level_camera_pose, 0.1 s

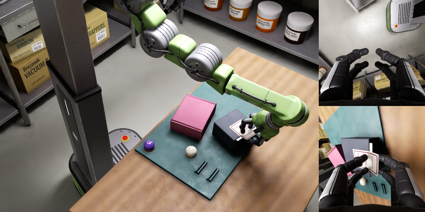R 320 1009 801, -27 88 38, 52 47 -71, 19, tips 19 -17 146, 18 18 146, -18 17 147, -18 -16 147. L 54 973 1565, 0 100 -1, -91 0 -42, 15, tips 19 16 147, 18 -15 146, -18 -16 146, -18 16 146. Base. Camera 1972, 0 73 68, 100 0 0
R580752450473588538552547429019t500500500i500500500m500500500r500500500 L514743641500600499409500458015t500500500i500500500m500500500r500500500 B500500500

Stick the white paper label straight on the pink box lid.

R580753450473588538552547429011t500505500i500496500m500495500r500505500 L514743641500600499409500458016
